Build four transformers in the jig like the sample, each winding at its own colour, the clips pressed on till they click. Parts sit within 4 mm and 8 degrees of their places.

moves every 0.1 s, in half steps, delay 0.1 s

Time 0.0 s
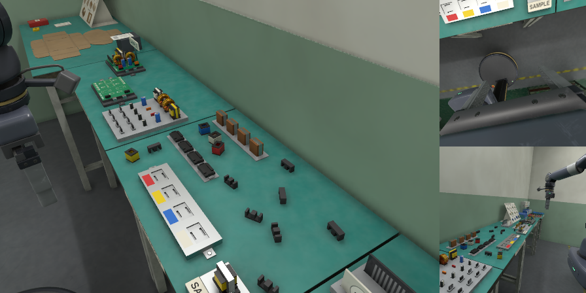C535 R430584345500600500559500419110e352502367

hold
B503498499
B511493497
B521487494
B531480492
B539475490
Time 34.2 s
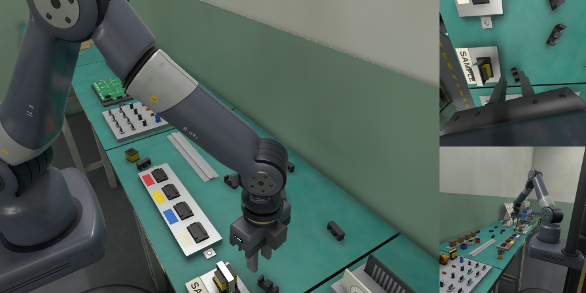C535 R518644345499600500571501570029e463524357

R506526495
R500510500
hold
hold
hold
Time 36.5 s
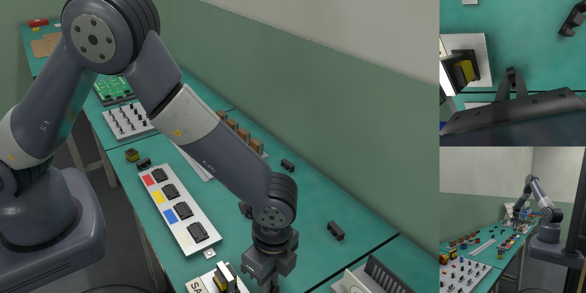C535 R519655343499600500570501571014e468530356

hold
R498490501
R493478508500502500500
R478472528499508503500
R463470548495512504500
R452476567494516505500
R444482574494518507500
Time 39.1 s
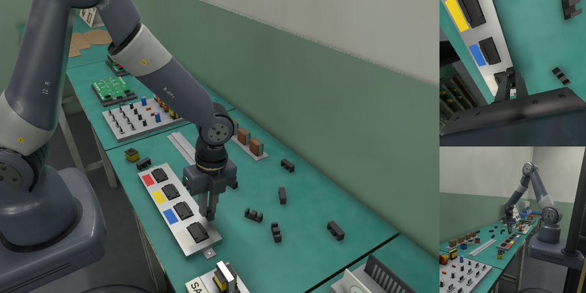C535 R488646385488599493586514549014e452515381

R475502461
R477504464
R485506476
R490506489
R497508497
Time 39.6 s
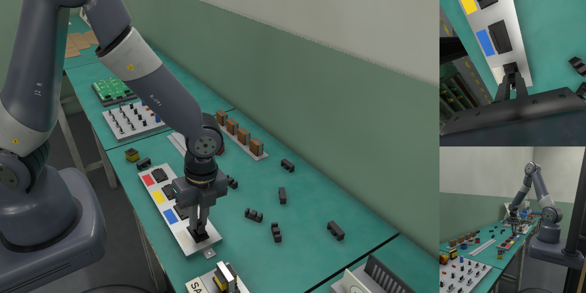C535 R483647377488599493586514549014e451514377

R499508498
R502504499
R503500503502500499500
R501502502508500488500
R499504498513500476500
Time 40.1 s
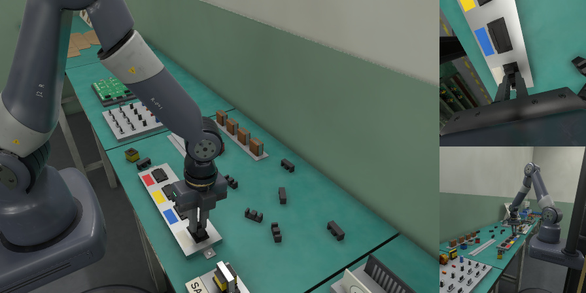C535 R483649377489599494586513549014e451514376

R498502496510500480500
R499502498
hold
hold
R498502501500500500510
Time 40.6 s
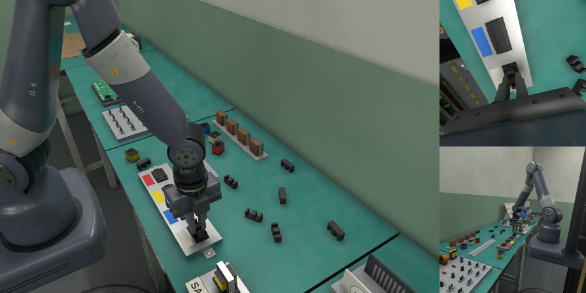C535 R483649377500600500587500549014e450513375

hold
hold
hold
R499492498
R499480498
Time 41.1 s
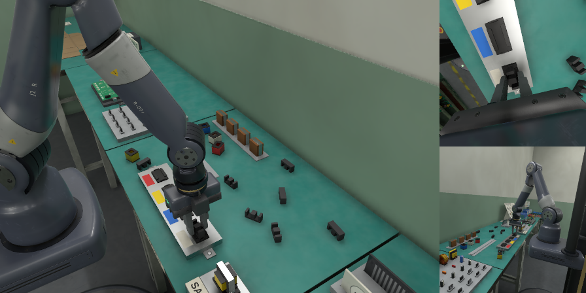C535 R483649377500600500587500549024e449513375

R500466500
R504456500500502500500
R523464498500508500500
R552486498500518500500
R577508500501526502505
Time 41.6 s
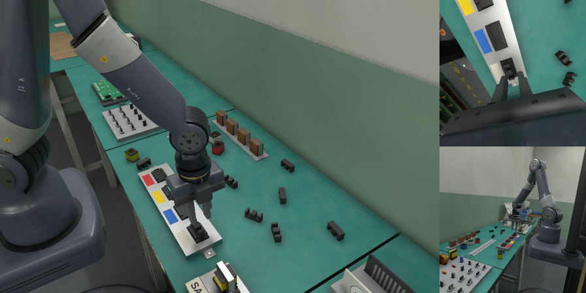C535 R488641377500600500590500543024e445510374

R595518500501530502500
R601522499500532500500
R601522499499530498500
R597518499499526498500
R592516499499522498500
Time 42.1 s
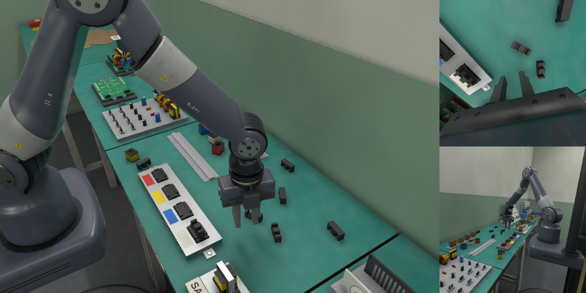C535 R516647377499600500599501516029e462523374

R574512499500516500500
R550506499
R526500499501502497500
R509498500
hold
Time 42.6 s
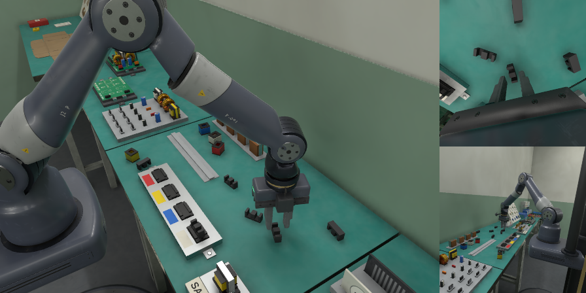C535 R528649376500600500600500509029e469530374

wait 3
R497498499
hold
hold
R497514499
R497530499
R497530499
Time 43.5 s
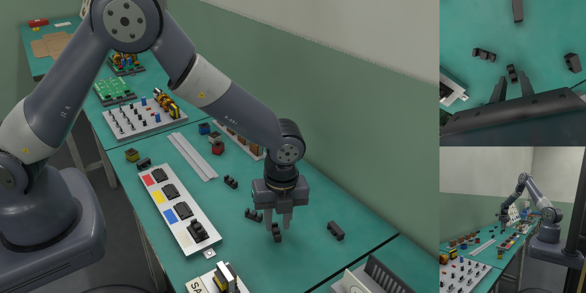C535 R528652376500600500600500509029e471531374

R497520499
hold
hold
hold
R499500498500500500471
hold
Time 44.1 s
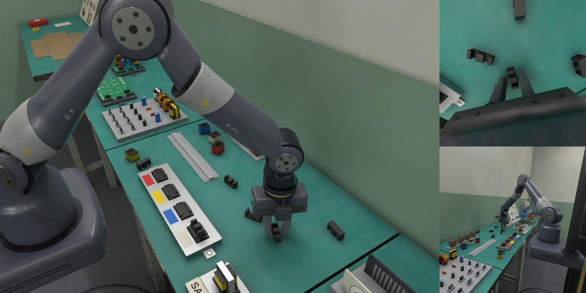C535 R528655376500600500600500509029e472533374

R498498501
hold
hold
hold
R497492499
R497480499
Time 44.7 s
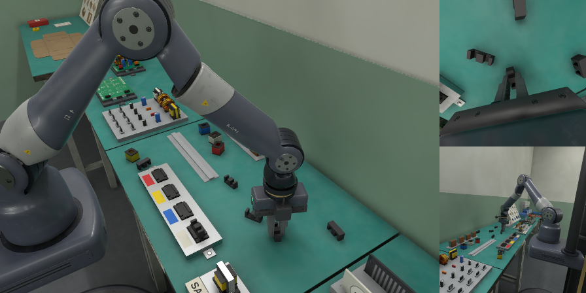C535 R528655376500600500600500509014e472532374

R484466508499494503500
R459454521500488504500
R435456535499482507500
R416470543499476507500
R407486547497472508500
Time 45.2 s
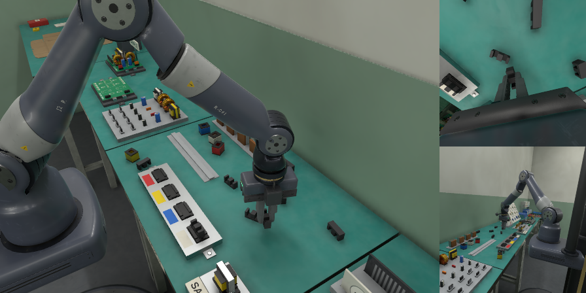C535 R517645382496600499598504520014e462522378

R406494548498472510500
R406500550498476510500
R406504550497478508500
R411506546498480505500
R416506543498484505500
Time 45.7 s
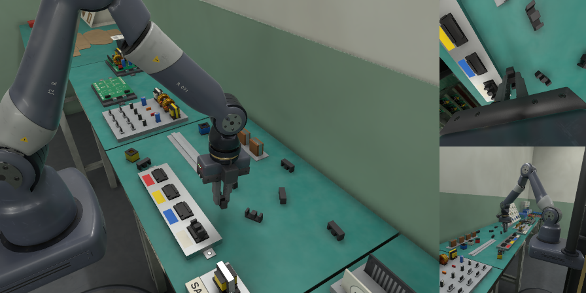C535 R491645396490599494590512542014e451516387

R431504536500488504500
R455502526
R476500511
R490500502
hold
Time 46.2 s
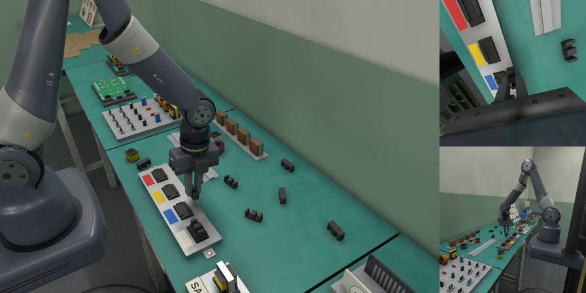C535 R478646403488599493586514548014e447514391

hold
hold
hold
R502498499
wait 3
R490502483
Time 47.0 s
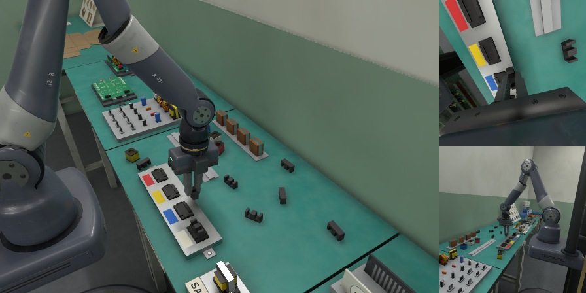C535 R478646403488599493586514548014e447514391

R480502465501500502500
R474504459
R477506464
R485506476
R491506486
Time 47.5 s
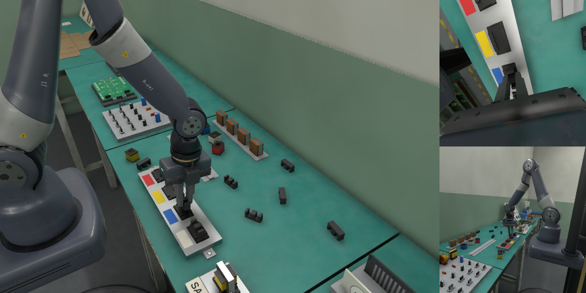C535 R473647394487599494586514548014e447513386

R497506495
R499506498
R503504501
R503502503501500497500
R501502502507500486500
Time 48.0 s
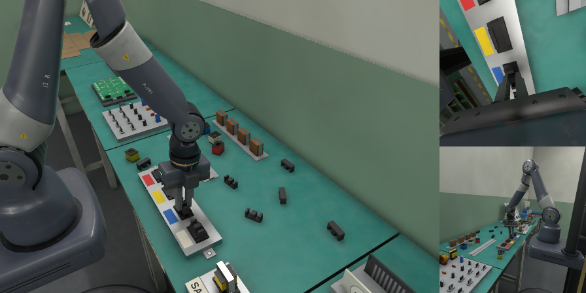C535 R473649394488599494586514548014e448513387

R499502498513500476500
R498502496509500482500
R499504498504500494500
hold
hold
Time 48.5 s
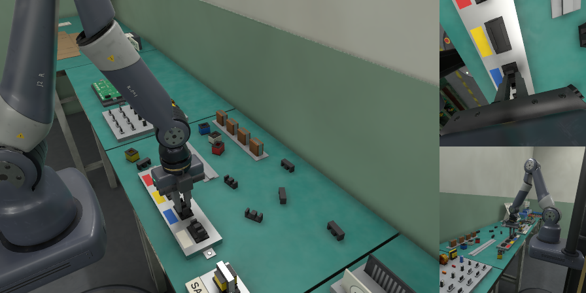C535 R473650394499600500587501549014e445512385

hold
R500500500500500500510
hold
hold
hold
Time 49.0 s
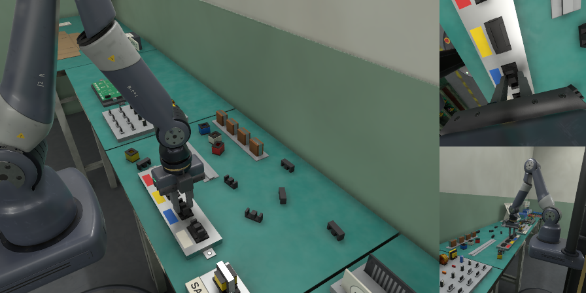C535 R473650394499600500587501549024e446512385

R497498499
R497486499
R499470498
R504458498500498500500
R510458498500496500500
R533474496500486500500
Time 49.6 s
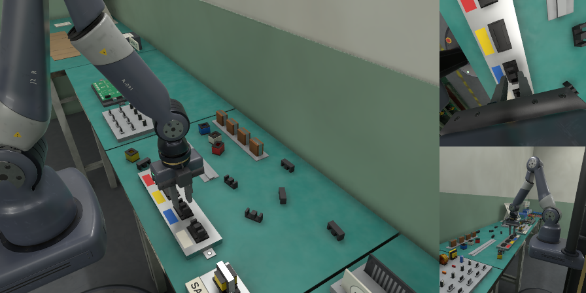C535 R473643394499600500587501550024e438508383

R557498494500474500505
R578512492500468500500
R589518492500464500500
R595522491500464500500
R599522489499464498500
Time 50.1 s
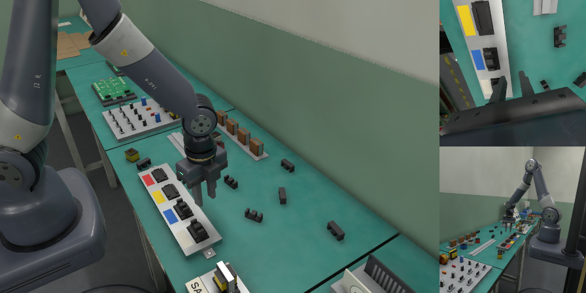C535 R492644392499600500570501571029e451515382

R597518490499468498500
R586516491500476500500
R565510494502486499500
R540504495501494497500
R519500498
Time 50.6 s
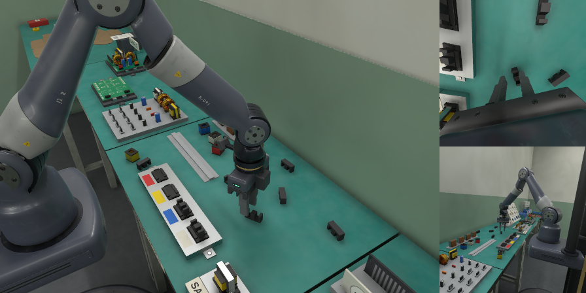C535 R515649390499600500552500585029e463524381

hold
hold
R497498499
hold
hold
R497498499
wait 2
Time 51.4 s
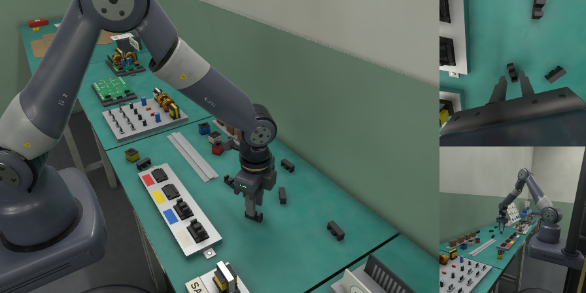C535 R516649390500600500552500585029e463524381

hold
R498514501
R498530501
R497530499
R499520498
R499510498
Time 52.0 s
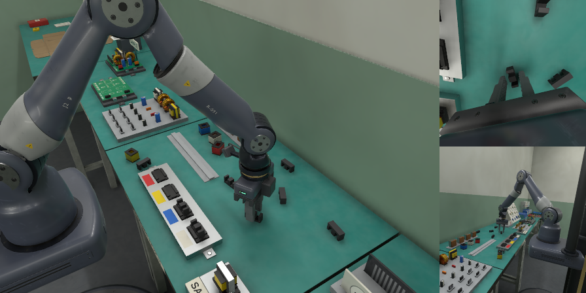C535 R516654390499600500552500585029e467527382

hold
hold
R498498501500500500471
hold
hold
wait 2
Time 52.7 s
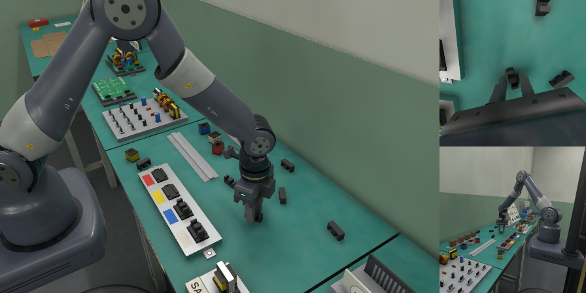C535 R516655390500600500552500585029e467528382

hold
hold
hold
R497498499
R496488500
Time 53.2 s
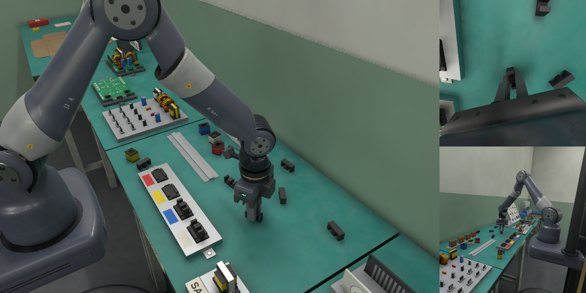C535 R516655390500600500552500585014e467528382

R489476505498504501500
R465470520496514502500
R442472536495522504500
R424476546494528505500
R416482552494530505500
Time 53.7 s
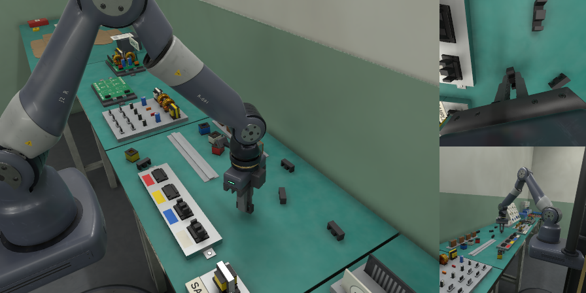C535 R507649396497600497562504578014e458521387

R413488554494530507500
R412492552494530507500
R412494552496528506500
R414496553498524505500
R420498550498520505500
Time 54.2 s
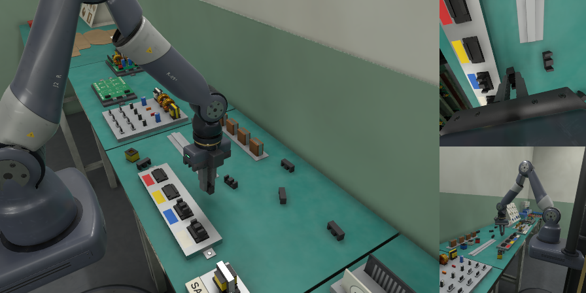C535 R483646411491599493581511558014e447515396

R429498546498516505500
R449498533500510504500
R469498519
R485498507
R496500502
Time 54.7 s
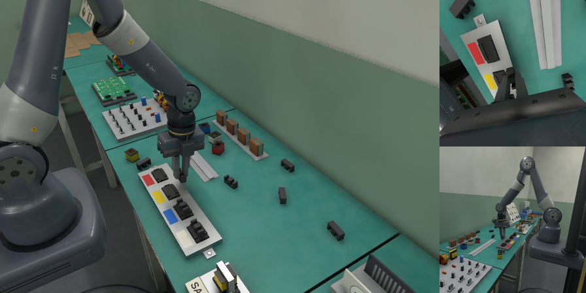C535 R468646420487599493586514549014e442514400

R500500500
hold
R498498496
R489500481
R480502467
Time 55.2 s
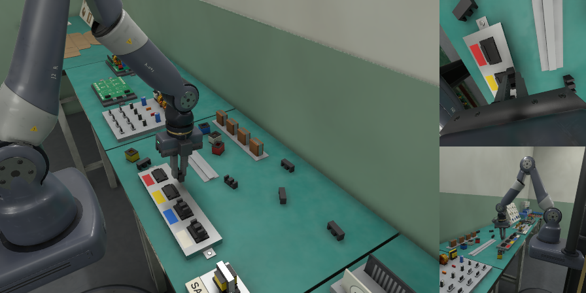C535 R467646419487599493586514549014e442513400

R476504463
R477504464
R486506475
R493506485
R497508495
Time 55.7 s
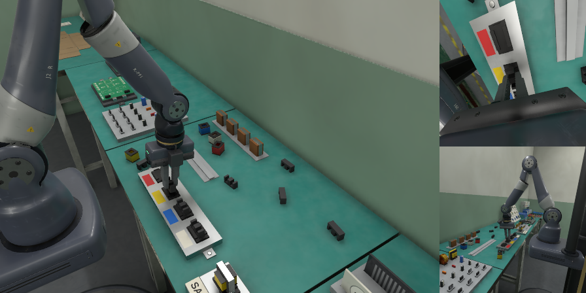C535 R463648411487599493586514549014e441512397

R499506498
R503504501
R503502503501502497500
R502502499507502486500
R499502498513500476500
